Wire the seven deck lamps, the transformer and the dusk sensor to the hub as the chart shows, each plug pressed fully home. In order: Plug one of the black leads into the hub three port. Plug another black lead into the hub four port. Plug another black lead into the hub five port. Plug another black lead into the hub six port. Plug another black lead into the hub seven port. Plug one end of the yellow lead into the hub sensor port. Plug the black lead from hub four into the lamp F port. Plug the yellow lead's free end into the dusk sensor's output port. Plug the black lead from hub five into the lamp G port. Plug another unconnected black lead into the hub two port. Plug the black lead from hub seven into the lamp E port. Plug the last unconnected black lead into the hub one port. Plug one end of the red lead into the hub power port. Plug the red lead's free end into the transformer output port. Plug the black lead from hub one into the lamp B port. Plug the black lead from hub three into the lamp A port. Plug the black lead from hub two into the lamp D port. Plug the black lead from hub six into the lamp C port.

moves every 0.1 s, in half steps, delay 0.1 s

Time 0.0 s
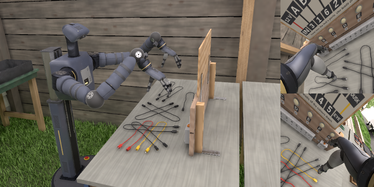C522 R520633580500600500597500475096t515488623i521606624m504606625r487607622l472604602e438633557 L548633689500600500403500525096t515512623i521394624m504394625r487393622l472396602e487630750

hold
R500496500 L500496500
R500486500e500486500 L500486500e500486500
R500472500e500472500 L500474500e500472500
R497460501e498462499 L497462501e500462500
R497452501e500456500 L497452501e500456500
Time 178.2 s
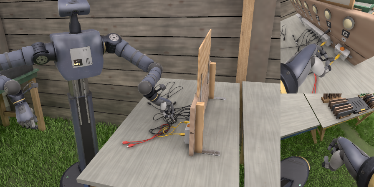C522 R363660547519591538533530411014t518527606i517567608m506543574r490540566l479539560e278595594 L533670568525588460430488430002t517465607i519442610m507455563r490457555l477458551e520626646

L453554477500556493500t503482489
L463564473500556493500t502486493i503515491m500500499l501499499
L477570472498554492500l501499500
L488574474497552493500t502484491i503516489l501500500e501508517
L496574479498542496500t503482489i504518487e499508513
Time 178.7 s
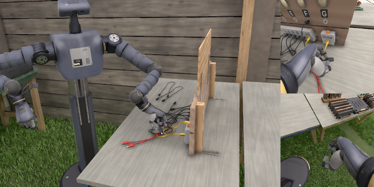C522 R362660547519591538533530411014t518527606i517567608m506543574r490540566l479539560e278595594 L520686561508588452403495475002t517465607i518442610m507455562r490457555l478458550e519630651

L499570486498530496500t503480488i504520486m500500501e493514508
L501556491497518498500t504478486i505522484
L503538495i505523483
L501528498
L500524500t503481489i504519487
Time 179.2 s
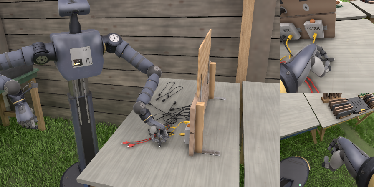C522 R363660547519591538533530411014t518527606i517567608m506543574r490540566l479539560e278595594 L519702557498587450400498500002t517465607i518442610m507455562r490456555l478458550e518633653

L500518500t502485492i503515490m500500499l500499499
L502512501t502488494i503513492
hold
Ll500501501
L501500498i497512492m500500501
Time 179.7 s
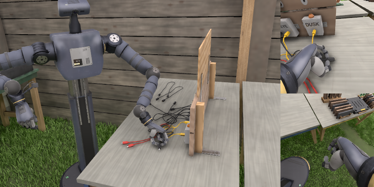C522 R362660547519591538533530411014t518527606i517567608m506543574r490540566l479539560e278595594 L519706557499586450400498499002t517465607i522442610m507455562r490456555l478457550e516635653

hold
Ll501500500
hold
hold
Lt502490495i502511493m500500501r500501501l500500501
Lt501497499i501503496m500501505r500500503l501502502
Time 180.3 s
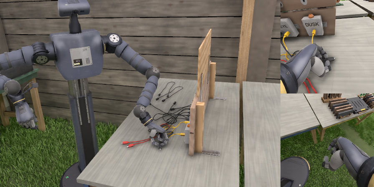C522 R362660547519591538533530411014t518527606i517567608m506543574r490540566l479539560e278595594 L519706557499586450400498499002t517465607i518442610m507455563r490456555l478458550e516635652

Lt501505499i500495498m500503508r500502508l501503505
Lt500508501i499492498m500501507r500502506l501502508
Lt500509501i499491499m500500506r500502505
Lt500506500i499494500m500499505r500500502
Lt500502499i500498500r500500502
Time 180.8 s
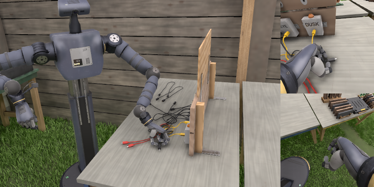C522 R363660547519591538533530411014t518527606i517567608m506543574r490540566l479539560e278595594 L519706557499586450400498499011t517472607i517434607m507456571r490459563l478461558e516635652

Lr500500502
Lt500499500
L500498500
L500494500r500501501
L500488500
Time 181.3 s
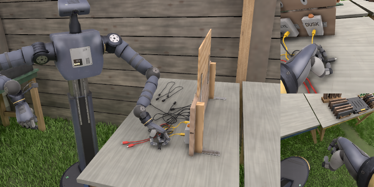C522 R362660547519591538533530411014t518527606i517567608m506543574r490540566l479539560e278595594 L519706557499586450400498499014t517473606i517432607m507456575r490459565l478461559e516635652

L500480504
L502470513
L501464517e521480515
L501464517
L502472513
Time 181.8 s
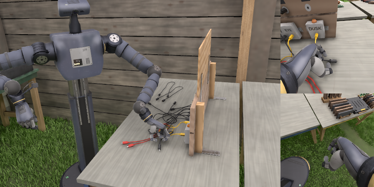C522 R362660547519591538533530411014t518527606i517567608m506543574r490540566l479539560e278595594 L519700559499586450400498499014t517473607i517432607m507456575r490460566l478461559e519632655

hold
hold
hold
hold
L504492500500508500500
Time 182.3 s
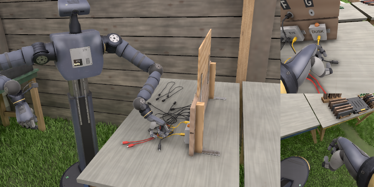C522 R362660547519591538533530411014t518527606i517567608m506543574r490540566l479539560e278595594 L519696561499586450400498499014t517473607i517432607m507456575r490460566l478461559e521631657

L509484501500520500500
L515484498500534500500
L516494496500544500500
L514514492500550500500
L507530488500550500500e510482506
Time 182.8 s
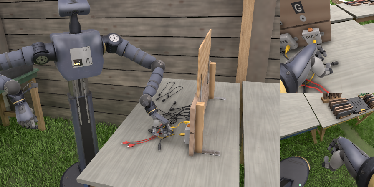C522 R363660547519591538533530411014t518527606i517567608m506543574r490540566l479539560e278595594 L522694560485587452404498527014t517473607i517432607m507456575r490460566l478461559e525626662

L502532489500538500500
L498524492500526500500
L498512496
hold
L500500500500500500500
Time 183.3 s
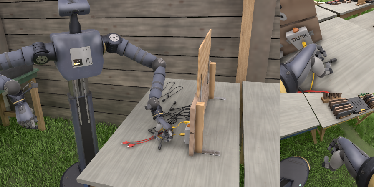C522 R363660547519591538533530411014t518527606i517567608m506543574r490540566l479539560e278595594 L521700558473587458414498551014t517473607i517432607m507456575r490460566l478461559e526624662

hold
hold
hold
hold
hold
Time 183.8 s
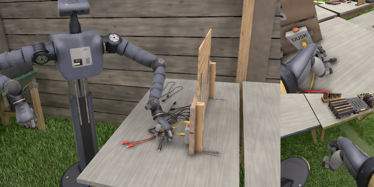C522 R362660547519591538533530411014t518527606i517567608m506543574r490540566l479539560e278595594 L521700558473587458414498551014t517473607i517432607m507456575r490460566l478461559e526624662

L498496496510494494500
L495492492521486489500
L493490489525484489500
L493492489525484489500
L494492490526482488500
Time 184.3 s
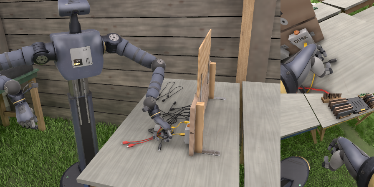C522 R362660547519591538533530411014t518527606i517567608m506543574r490540566l479539560e278595594 L521699557483593469409497542014t517473607i517432607m507456575r490460566l478461559e525623656

L495496492524484487500
L495512492514490492500
L495532492
L497538493e485512482
L497532493
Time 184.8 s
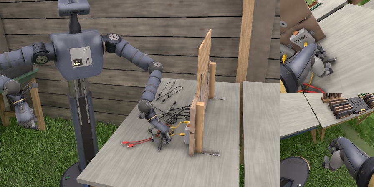C522 R362660547519591538533530411014t518527606i517567608m506543574r490540566l479539560e278595594 L520703555491598481406498533014t517473607i517432607m507456575r490460566l478461559e520625646

L499524495500500500500
L498518499
L499510502
hold
hold
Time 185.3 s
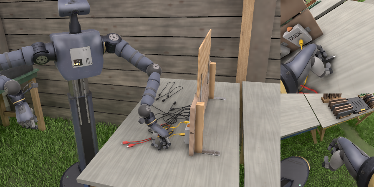C522 R362660547519591538533530411014t518527606i517567608m506543574r490540566l479539560e278595594 L519708554491598481406498533014t517473607i517432607m507456575r490460566l478461559e518627643

hold
Lt500496500i500504501
hold
Lt500496500i500505500
Li501506500
Lt500498500
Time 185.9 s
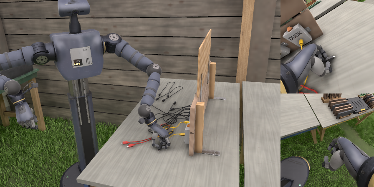C522 R362660547519591538533530411014t518527606i517567608m506543574r490540566l479539560e278595594 L519708554491598481406498533009t517470607i518436608m507456575r490460566l478461559e518627643

Li501505500
Lt500500499
Lt501494497i501508496m500500498r500500499
Lt502485492i503515491m500500497r500500497l501500497
Lt503478488i504520486m500500497
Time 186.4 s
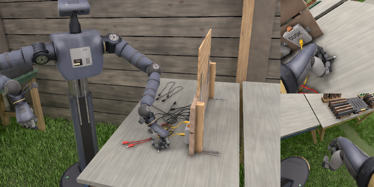C522 R362660547519591538533530411014t518527606i517567608m506543574r490540566l479539560e278595594 L519708554491598481406498533004t517468606i518443607m507456574r490460565l478461559e518627643

Li504518488m500500497r500500497
Lm500500497r500500497l501500498
Lt503479488i504518489m500500497l501500498
Lm500500497r500500497l500500498
Li504519488m500500497r500499497l500500498
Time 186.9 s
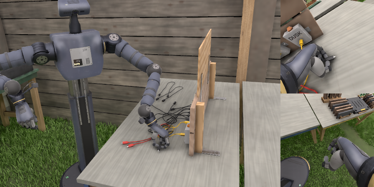C522 R362660547519591538533530411014t518527606i517567608m506543574r490540566l479539560e278595594 L519708554491598481406498533001t517466606i519444607m507456569r490460561l479461555e518627643

L500498500
L500496500t503479487m500500497r500499498l500499498
L500488500
L500478500m500500497r500499498l500499498
L499464502500494500500
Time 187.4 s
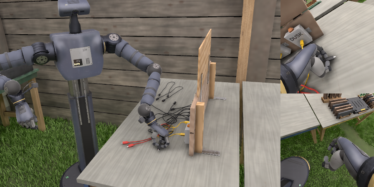C522 R362660547519591538533530411014t518527606i517567608m506543574r490540566l479539560e278595594 L519706554492598481406498533001t517466606i519444607m507456565r490459558l478460552e518626643

L495450504499482502500
L490438508497470505500m500499499r500499499l500499499
L487434513494458506500e506484494
L487434518494450506500e503486490
L488434523494446506500e501490491
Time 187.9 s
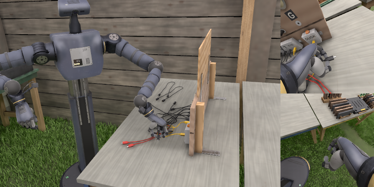C522 R362660547519591538533530411014t518527606i517567608m506543574r490540566l479539560e278595594 L517691556494597475400496507001t517466606i519444607m507455563r490458556l478458551e520623644

L494434529492446505500e501492494
L501438533492446505500e502492497
L511444537492444502500e503494499
L522448537492444502500
L535456535492444502500
